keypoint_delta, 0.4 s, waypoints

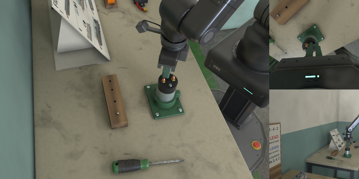R 118 609 498, 0 100 1, 28 -1 96, 8. Camera 731, 3 82 58, 100 -4 0

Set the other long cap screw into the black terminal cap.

R499499501489501518513501478
